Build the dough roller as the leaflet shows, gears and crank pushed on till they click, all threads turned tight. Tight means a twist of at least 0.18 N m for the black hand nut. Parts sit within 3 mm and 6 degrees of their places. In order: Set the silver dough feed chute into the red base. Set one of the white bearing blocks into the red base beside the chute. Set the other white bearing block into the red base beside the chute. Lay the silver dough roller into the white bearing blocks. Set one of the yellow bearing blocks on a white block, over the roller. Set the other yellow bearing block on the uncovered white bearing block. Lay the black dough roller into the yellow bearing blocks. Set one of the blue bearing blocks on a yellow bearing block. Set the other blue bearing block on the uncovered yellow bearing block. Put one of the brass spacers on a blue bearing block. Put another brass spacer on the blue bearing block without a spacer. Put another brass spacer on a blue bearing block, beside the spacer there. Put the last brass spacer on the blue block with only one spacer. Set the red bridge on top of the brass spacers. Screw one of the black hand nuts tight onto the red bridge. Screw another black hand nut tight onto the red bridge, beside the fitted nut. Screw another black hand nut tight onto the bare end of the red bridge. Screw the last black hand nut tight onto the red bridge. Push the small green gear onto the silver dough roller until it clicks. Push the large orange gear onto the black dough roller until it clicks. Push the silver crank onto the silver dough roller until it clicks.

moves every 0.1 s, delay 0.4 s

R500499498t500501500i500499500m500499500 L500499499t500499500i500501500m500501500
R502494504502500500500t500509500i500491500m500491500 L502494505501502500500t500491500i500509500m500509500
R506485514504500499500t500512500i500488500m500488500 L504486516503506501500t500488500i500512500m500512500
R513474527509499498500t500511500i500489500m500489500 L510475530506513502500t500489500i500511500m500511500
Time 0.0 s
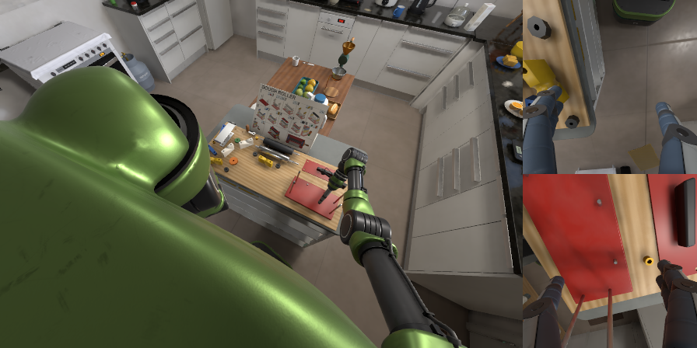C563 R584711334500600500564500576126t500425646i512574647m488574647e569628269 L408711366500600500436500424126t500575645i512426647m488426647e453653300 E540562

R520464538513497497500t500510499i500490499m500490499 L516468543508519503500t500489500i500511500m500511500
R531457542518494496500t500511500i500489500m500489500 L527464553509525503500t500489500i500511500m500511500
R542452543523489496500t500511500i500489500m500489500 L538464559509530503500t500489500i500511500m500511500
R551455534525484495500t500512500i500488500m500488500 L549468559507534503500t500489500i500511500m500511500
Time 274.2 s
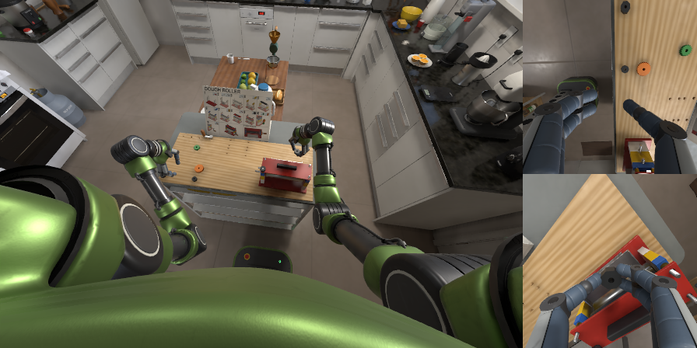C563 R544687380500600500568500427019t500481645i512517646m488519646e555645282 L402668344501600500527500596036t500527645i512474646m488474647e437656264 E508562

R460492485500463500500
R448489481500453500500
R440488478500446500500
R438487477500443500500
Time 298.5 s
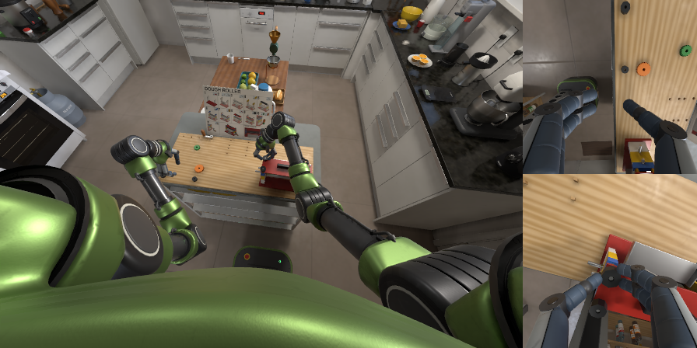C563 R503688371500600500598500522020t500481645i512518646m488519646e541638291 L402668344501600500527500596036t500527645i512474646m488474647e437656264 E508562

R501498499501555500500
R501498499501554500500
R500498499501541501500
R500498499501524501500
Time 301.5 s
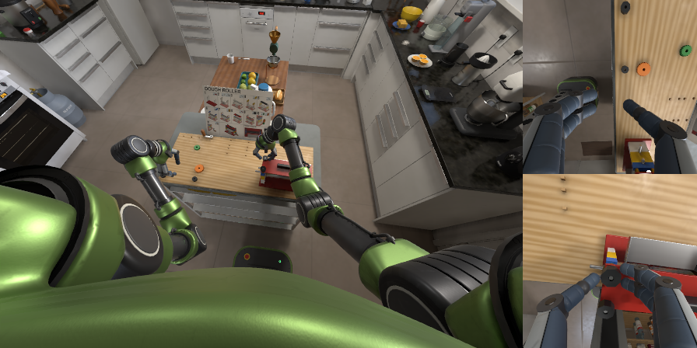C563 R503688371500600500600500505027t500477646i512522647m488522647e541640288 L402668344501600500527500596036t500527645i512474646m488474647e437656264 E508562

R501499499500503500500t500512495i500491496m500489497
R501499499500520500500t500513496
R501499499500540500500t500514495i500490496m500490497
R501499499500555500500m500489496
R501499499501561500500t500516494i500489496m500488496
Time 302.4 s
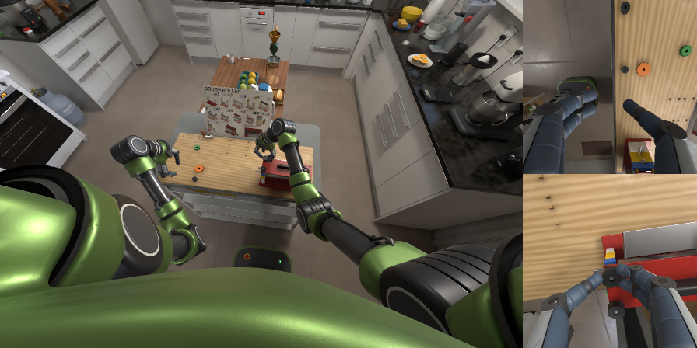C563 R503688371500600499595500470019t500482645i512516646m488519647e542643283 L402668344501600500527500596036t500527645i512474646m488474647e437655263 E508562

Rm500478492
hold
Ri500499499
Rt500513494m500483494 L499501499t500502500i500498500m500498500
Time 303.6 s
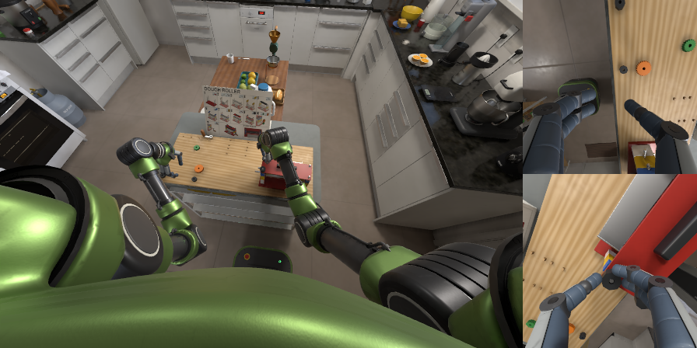C563 R503687371500600501550501413021t500480645i512512645m488524647e540647275 L402675347500600499533500594040t500529645i512472647m488472647e436656263 E508562

R549476479500506500500t500498500i500505501m500499500 L502555518501511501500
R558478474500507500500i500500501 L502550516501511501500
R561480471499507500500 L502540511501509500500
R562483470499506500500i500499500 L501530505501506500500
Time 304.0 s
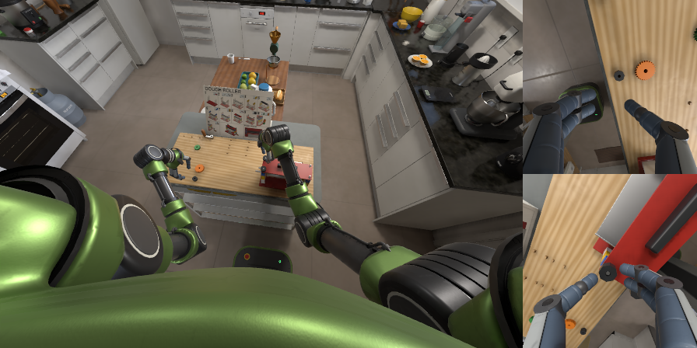C563 R506682370500600500548500412035t500473645i512524646m488527647e541647275 L402695354501600499546500589040t500529645i512472647m488472647e437655264 E508562

R562486470499506500500 L500516501
R562488470500506500500 L500507499
R562490470500506499500 L500501499
R563492470500506499500
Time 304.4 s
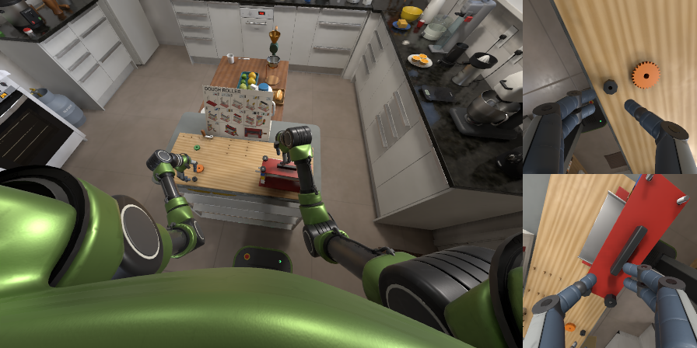C563 R524675361499600500541501409036t500473645i512526647m488526647e547651267 L402712359500600500556500583040t500529645i512472647m488472647e435655268 E508562

R563493470499506499500
R563494470499506500500
R563495470499506500500
R563496470500506499500
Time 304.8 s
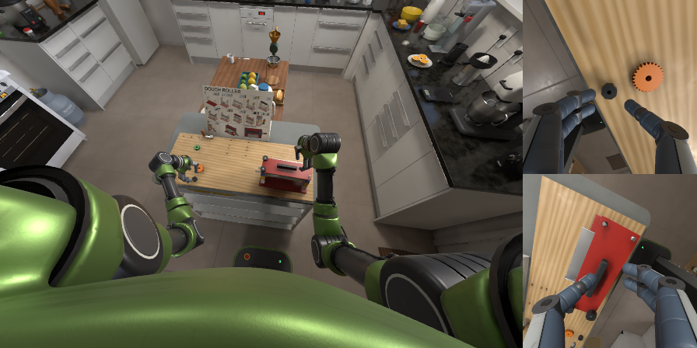C563 R545671352499600501534501406036t500473645i512526647m488526647e553654259 L402715359500600500557500582040t500529645i512472647m488472647e434654269 E508562

R562497470500506499500
R562497469500506499500
R562498469499506500500
R562498469499507500500
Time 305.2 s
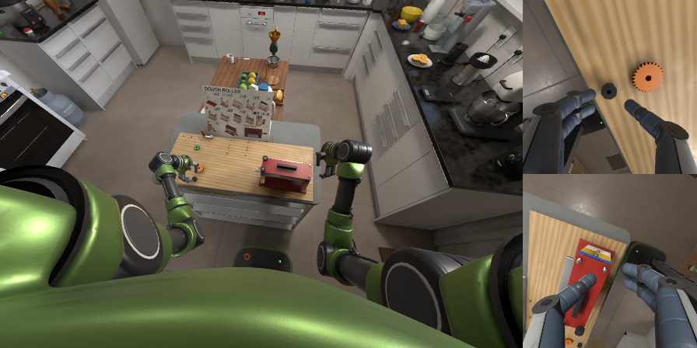C563 R567669342499600500528500404036t500473645i512526647m488526647e557655252 L402715360500600500557500582040t500529645i512472647m488472647e434654269 E508562

R562499469500507499500
R562499469500508499500
R560499469500508499500
R556498471499509500500
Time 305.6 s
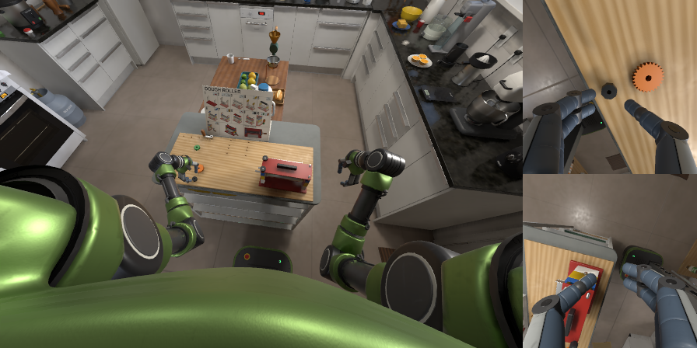C563 R588668332499600500521500402036t500473645i512526647m488526647e559656247 L402715360500600500557500582040t500529645i512472647m488472647e434654270 E508562

R546497476499509499500
R534497481500509499500
R519498488500506499500
hold
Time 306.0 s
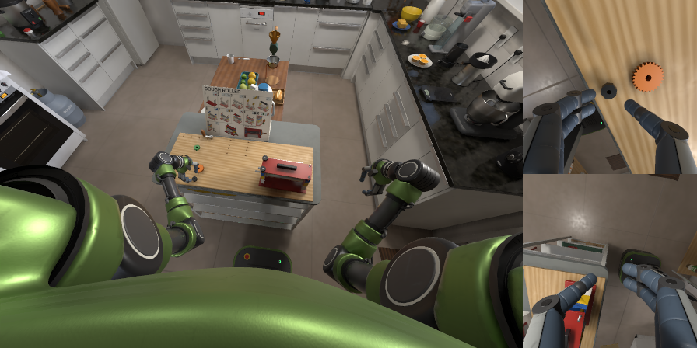C563 R609668322499600500511501401036t500473645i512526647m488526647e563656247 L402715360500600500557500582040t500529645i512472647m488472647e434654270 E508562

hold
hold
hold
hold
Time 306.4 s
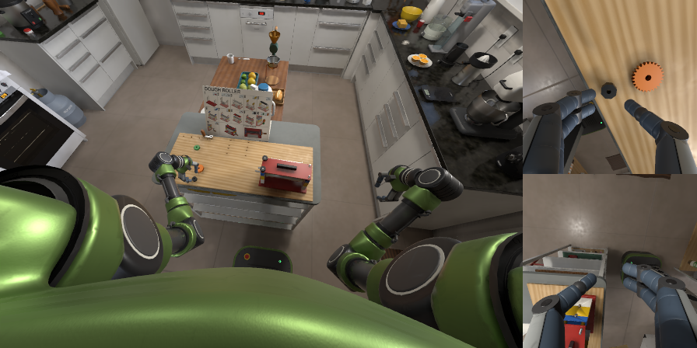C563 R620667316500600500502500400036t500473645i512526647m488526647e566655247 L402715360500600500557500582040t500529645i512472647m488472647e434654270 E508562

hold
R499500499
hold
hold
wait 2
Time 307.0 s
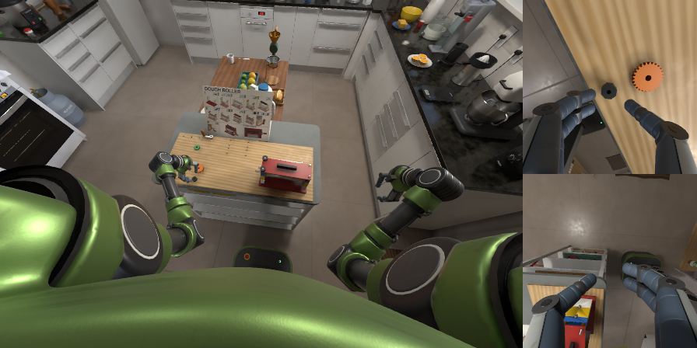C563 R620667316500600500502500400036t500473645i512526647m488526647e566655247 L402715360500600500557500582040t500529645i512472647m488472647e434654270 E508562

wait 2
L499510500500501500500
L498521501500502500500
L498529501
L499527500500502501500
L500518500
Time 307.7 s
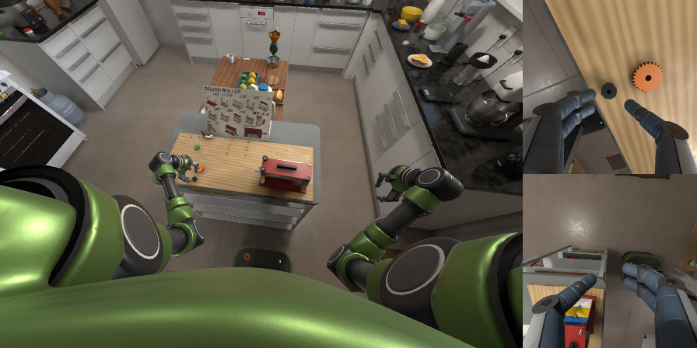C563 R620667316500600500502500400036t500473645i512526647m488526647e566655247 L402715360500600500557500582040t500529645i512472647m488472647e434654270 E508562

hold
L500501499500500500500
hold
hold
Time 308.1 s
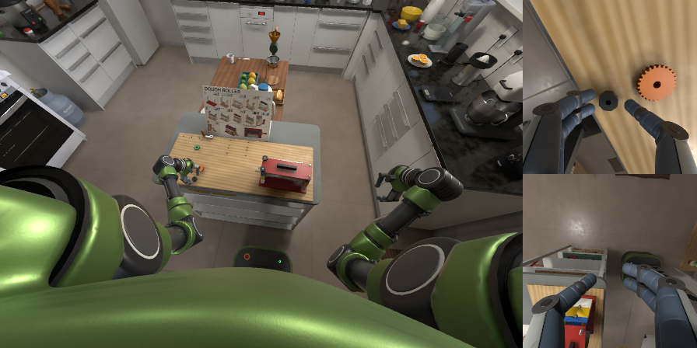C563 R620667316500600500502500400036t500473645i512526647m488526647e566655247 L402724360500600500559500581040t500529645i512472647m488472647e433654271 E508562

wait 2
L500500499t500495500i500505500m500505500
L500501499
Lt500495500i500505500m500505500
Lt500495500i500505500m500505500
Lt500495500i500505500m500505500
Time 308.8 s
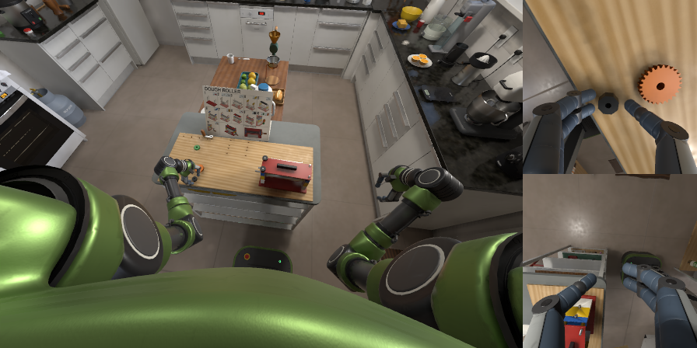C563 R620667316500600500502500400036t500473645i512526647m488526647e566655247 L402725360500600500559501580040t500529645i512472647m488472647e433654272 E508562

Lt500495500i500505500m500505500
Lt500495500i500505500m500505500
Lt500501500i500505500m500501500
Lt500497499i500502499m500503499
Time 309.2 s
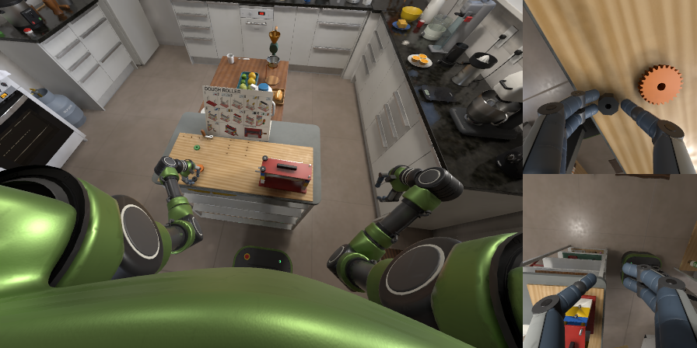C563 R620667316500600500502500400036t500473645i512526647m488526647e566655247 L402726360500600500559501580029t500523645i512478647m488477647e433654272 E508562

L500498499t500491497i500505498m500506498
L502488498t500487495i500507497m500508497
L506478496500501500500m500508497
L520471489500503500500t500489496i500509497m500510497
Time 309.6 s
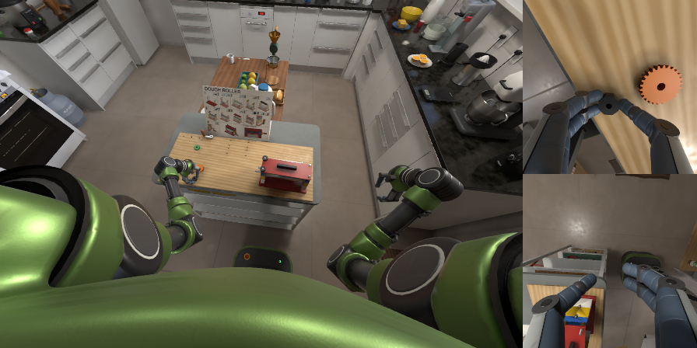C563 R620667316500600500502500400036t500473645i512526647m488526647e566655247 L402726360500600500559501580022t500521646i512482647m488481647e433654272 E508562

L536470482500506500500i500510497
L551472478500507500500
L558475478500507500500t500488496i500511496m500511496
L562477480500507499500
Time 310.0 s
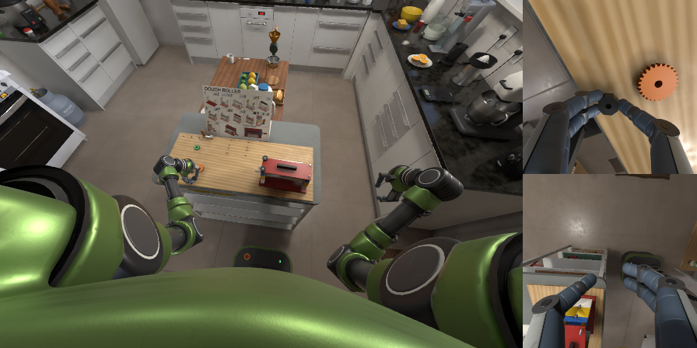C563 R620667316500600500502500400036t500473645i512526647m488526647e566655247 L402723360500600500560500580019t500518645i512482647m488481647e434654271 E508562

L563479481500507499500
L563480483500506499500
L563482484500506499500
L564482486500505499500
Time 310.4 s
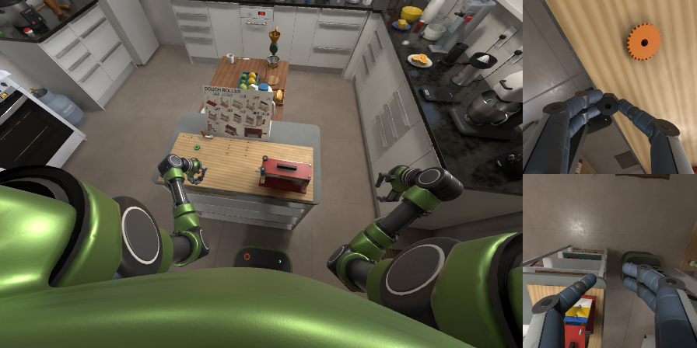C563 R620667316500600500502500400036t500473645i512526647m488526647e566655247 L417713354499600500565501576019t500518645i512482647m488481647e440656261 E508562

L565483487500505499500
L565483488500505499500
L565483488500505499500
L565483489500505499500
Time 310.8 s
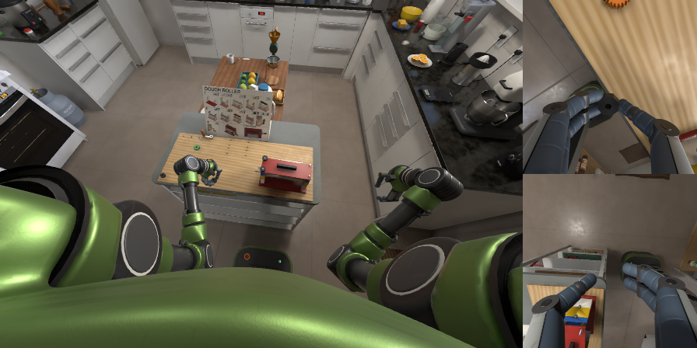C563 R620667316500600500502500400036t500473645i512526647m488526647e566655247 L438706348499600500571501571019t500518645i512482646m488482646e444657251 E508562

L566484490500505499500
L566484491500505499500
L566485491500505499500
L566485492500505499500
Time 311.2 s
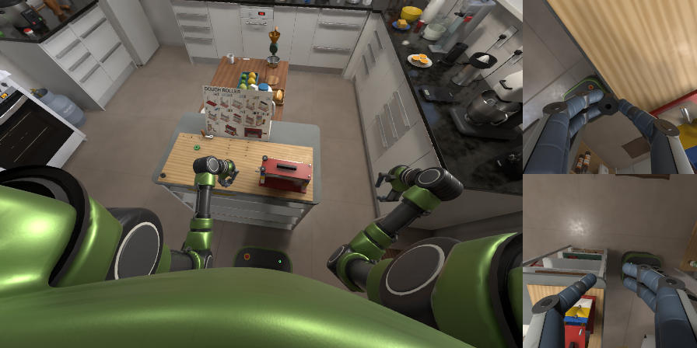C563 R620667316500600500502500400036t500473645i512526647m488526647e566655247 L461701344499600500575501566019t500518645i512482646m488482646e444657247 E508562

L566485492500505499500
L566485494500505499500
L566485494500505499500
L566485495500505499500
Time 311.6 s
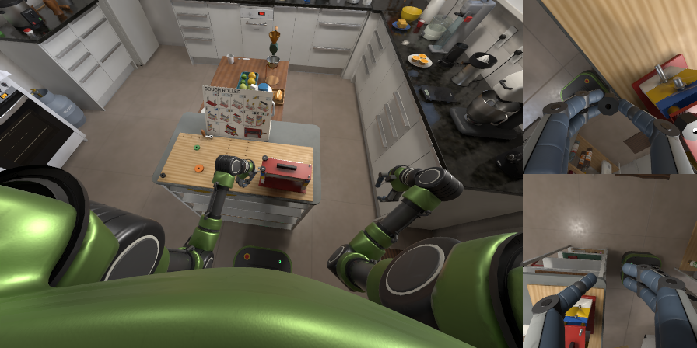C563 R620667316500600500502500400036t500473645i512526647m488526647e566655247 L484695341499600500579501562019t500518645i512482646m488482646e444657250 E508562

L566485495500505499500
L566485497500506499500
L566486498500506500500
R499499499 L566486500500506500500
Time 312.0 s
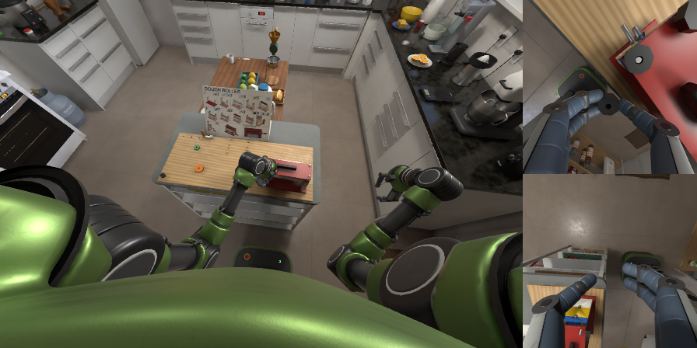C563 R620668316500600500502500400036t500473645i512526647m488526647e566655247 L506690339499600500582500557019t500518645i512482646m488482646e449657258 E508562

L566486501500506499500
L564485504500507499500
L559487506500507499500
L543495506500506499500
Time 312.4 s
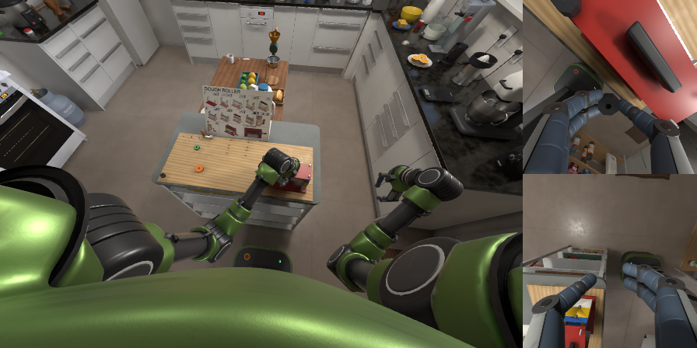C563 R620668316500600500502500400036t500473645i512526647m488526647e566655247 L529686338499600500586501551019t500518645i512482646m488482646e459654267 E508562

L526504504
hold
L502504500
hold
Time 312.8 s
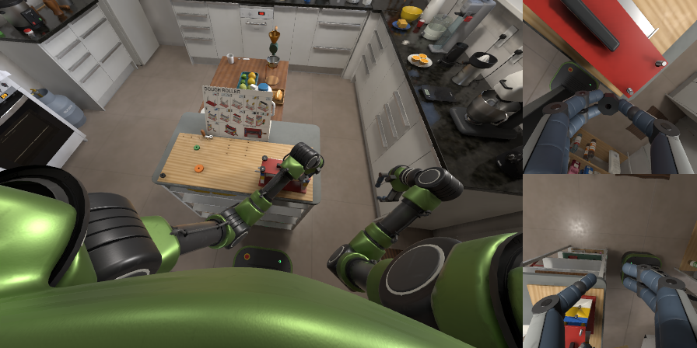C563 R620668316500600500502500400036t500473645i512526647m488526647e565655247 L552681339499600500589501545019t500518645i512482646m488482646e474648277 E508562

hold
L499499499
hold
hold
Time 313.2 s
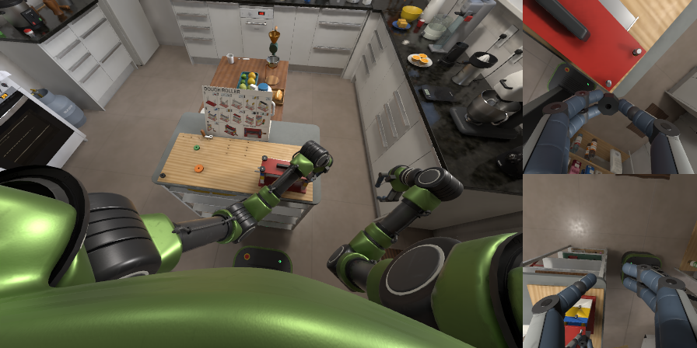C563 R619668316500600500502500400036t500473645i512526647m488526647e565655247 L558682341500600500591500542019t500518645i512482646m488482646e478646279 E508562

L498498499
hold
hold
hold
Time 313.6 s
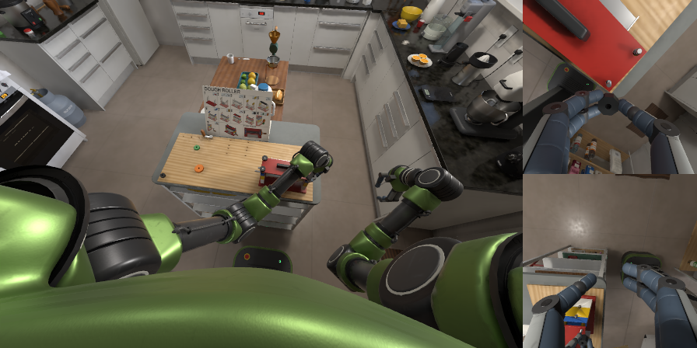C563 R620668316500600500502500400036t500473645i512526647m488526647e565655247 L559683341500600500591500542019t500518645i512482646m488482646e478646279 E508562

hold
hold
L498499499
hold
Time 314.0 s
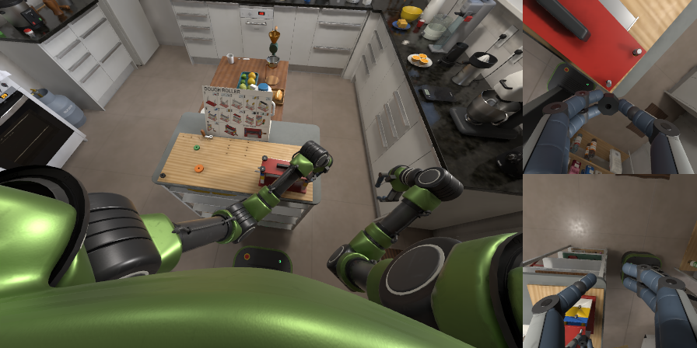C563 R620667316500600500502500400036t500473645i512526647m488526647e565655247 L559682341500600500591500542019t500518645i512482646m488482646e478646279 E508562

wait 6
Lt500489496
hold
hold
L496500506499501501500
L493501512498501503500
L492502514498501503500
L494503510
L496505505499500501500
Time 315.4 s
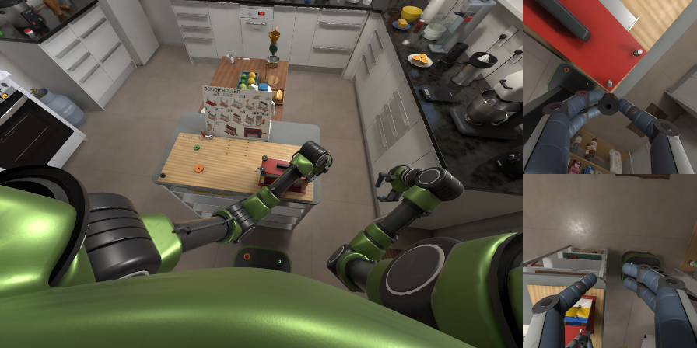C563 R620668316500600500502500400036t500473645i512526647m488526647e565655247 L558682341500600500591500542019t500518645i512482646m488482646e478646279 E508562

L498505501
L498506499500500500500
L499507499
hold
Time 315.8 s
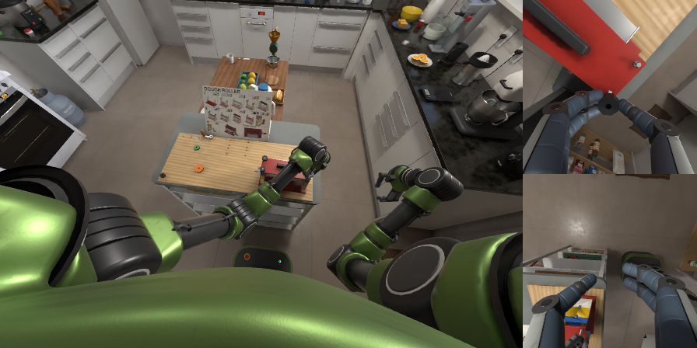C563 R620668316500600500502500400036t500473645i512526647m488526647e565655247 L556683345497600498591504541019t500518645i512482646m488482646e479644282 E508562

hold
hold
hold
hold
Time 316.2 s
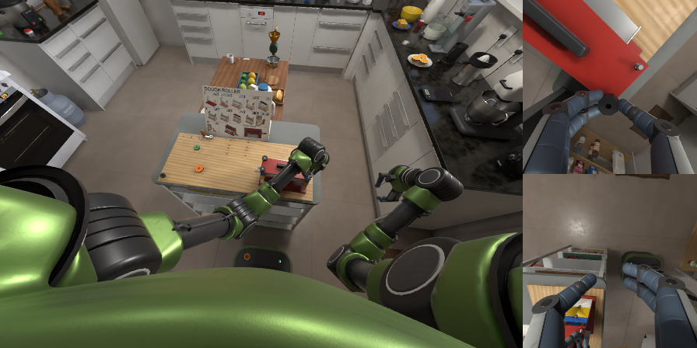C563 R620667316500600500502500400036t500473645i512526647m488526647e565655247 L556686345497600497591504541019t500518645i512482646m488482646e479644282 E508562

L499503498
L499505498500504500500
L498506498499522500500
L498503499498544499500
L498500498498561498500
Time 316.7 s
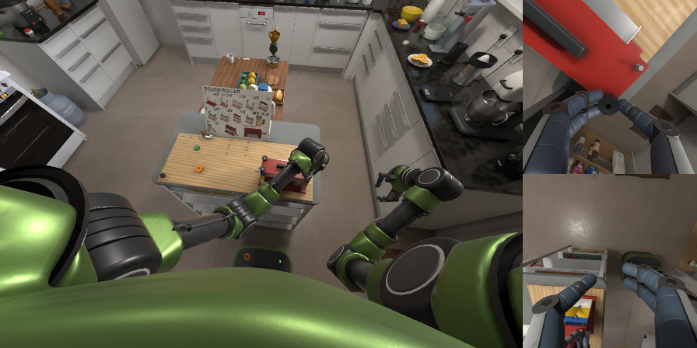C563 R620668316500600500502500400036t500473645i512526647m488526647e565655247 L556686345497600497591504541019t500518645i512482646m488482646e479644282 E508562

L498500498498567497500
L498500499497569497500
L498500499497569498500
L497500499497569498500
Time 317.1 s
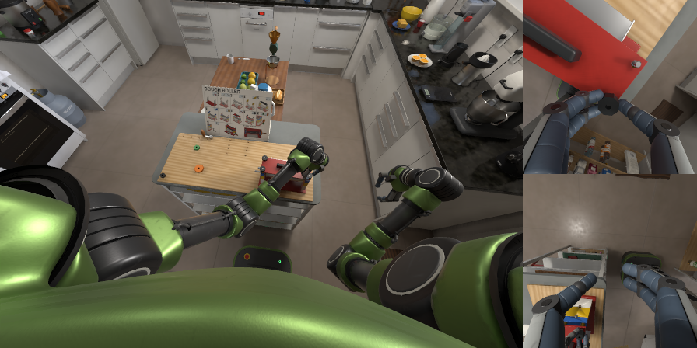C563 R620667316500600500502500400036t500473645i512526647m488526647e565655247 L556688345496600497598505521019t500519645i512483646m488482646e479644284 E508562

L497500499497565498500
L497500499497547499500
hold
hold
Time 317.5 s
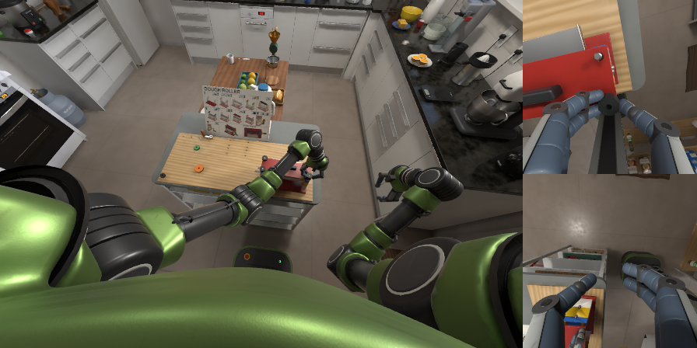C563 R620668316500600500502500400036t500473645i512526647m488526647e565655247 L556688345496600498583502445019t500519645i512483646m488482646e484637293 E508562

hold
L498500499500500500500
hold
Lt500491498i500507498m500507498
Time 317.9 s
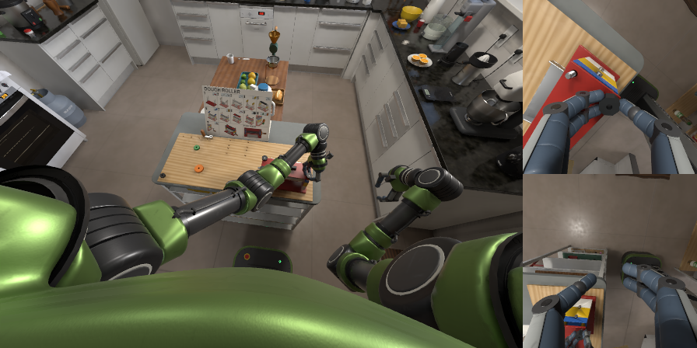C563 R619668316500600500502500400036t500473645i512526647m488526647e565655247 L556688345497600497537498407019t500519645i512483646m488483646e491628300 E508562

L498499499502500498500t500497499i500502499m500502499
L498499499503500497500t500501500i500499500m500499500
L498499499503500497500t500502500i500498500m500498500
L499499499502497499500t500503500i500497500m500497500
L499499500501484500500t500504500i500496500m500496500
